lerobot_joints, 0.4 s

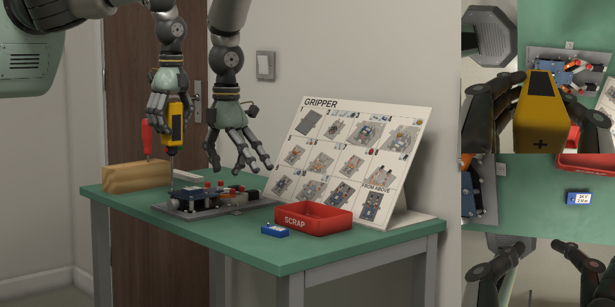R joints 113 49 -127 121 -66 3 -120, 440 -260 144, -1 0 -100, 15 -99 -1, 35, tips 0 -27 145, 23 102 129, 0 26 147, -23 102 129. L joints 117 3 -117 102 -60 21 6, 459 -30 209, 0 1 -100, 100 -4 0, 36, tips 0 28 145, 23 -24 146, 0 -26 146, -23 -22 146. Torso joints 779. Base. Camera -473 -1365 414, 63 76 -17, 77 -64 0
{"right_j1.pos": 112.6, "right_j2.pos": 49.0, "right_j3.pos": -127.4, "right_j4.pos": 121.2, "right_j5.pos": -65.5, "right_j6.pos": 2.8, "right_j7.pos": -120.5, "right_grip.pos": 28, "right_thumb_x.pos": 0.0, "right_thumb_y.pos": -26.8, "right_thumb_z.pos": 144.6, "right_index_x.pos": 23.0, "right_index_y.pos": 102.4, "right_index_z.pos": 129.0, "right_middle_x.pos": 0.0, "right_middle_y.pos": 25.6, "right_middle_z.pos": 146.5, "right_ring_x.pos": -23.0, "right_ring_y.pos": 102.4, "right_ring_z.pos": 129.0, "left_j1.pos": 116.8, "left_j2.pos": 2.5, "left_j3.pos": -116.9, "left_j4.pos": 102.4, "left_j5.pos": -60.3, "left_j6.pos": 20.8, "left_j7.pos": 6.3, "left_grip.pos": 28, "left_thumb_x.pos": 0.0, "left_thumb_y.pos": 27.7, "left_thumb_z.pos": 144.7, "left_index_x.pos": 23.0, "left_index_y.pos": -24.2, "left_index_z.pos": 146.1, "left_middle_x.pos": 0.0, "left_middle_y.pos": -25.7, "left_middle_z.pos": 146.0, "left_ring_x.pos": -23.0, "left_ring_y.pos": -21.7, "left_ring_z.pos": 145.9, "t1.pos": 778.8, "forward.pos": 0.0, "left.pos": 0.0, "turn_left.pos": 0.0}

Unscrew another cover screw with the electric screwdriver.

{"right_j1.pos": 112.7, "right_j2.pos": 49.1, "right_j3.pos": -127.4, "right_j4.pos": 121.4, "right_j5.pos": -65.6, "right_j6.pos": 2.8, "right_j7.pos": -120.3, "right_grip.pos": 28, "right_thumb_x.pos": 0.0, "right_thumb_y.pos": -27.4, "right_thumb_z.pos": 145.1, "right_index_x.pos": 23.0, "right_index_y.pos": 102.8, "right_index_z.pos": 128.6, "right_middle_x.pos": 0.0, "right_middle_y.pos": 25.3, "right_middle_z.pos": 147.0, "right_ring_x.pos": -23.0, "right_ring_y.pos": 102.8, "right_ring_z.pos": 128.6, "left_j1.pos": 118.0, "left_j2.pos": 3.5, "left_j3.pos": -116.0, "left_j4.pos": 103.2, "left_j5.pos": -61.2, "left_j6.pos": 21.9, "left_j7.pos": 6.7, "left_grip.pos": 16, "left_thumb_x.pos": 0.0, "left_thumb_y.pos": -0.2, "left_thumb_z.pos": 133.8, "left_index_x.pos": 23.0, "left_index_y.pos": -8.7, "left_index_z.pos": 141.6, "left_middle_x.pos": 0.0, "left_middle_y.pos": -10.1, "left_middle_z.pos": 141.5, "left_ring_x.pos": -23.0, "left_ring_y.pos": -8.1, "left_ring_z.pos": 141.6, "t1.pos": 778.6, "forward.pos": 0.1, "left.pos": 0.0, "turn_left.pos": 0.0}
